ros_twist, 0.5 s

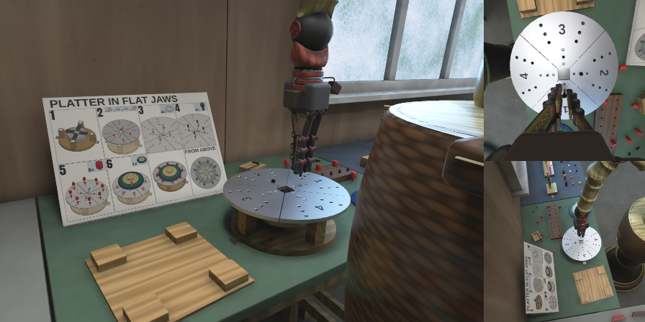R 464 -19 969, -1 0 -100, 99 12 -1, 9. Camera -98 412 1202, 85 -43 -32, -44 -90 3

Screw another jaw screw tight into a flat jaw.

twist: {linear: {x: 0.001, y: 0.000, z: -0.023}, angular: {x: 0.00, y: 0.00, z: 0.00}}
gripper: {position: 0.009}
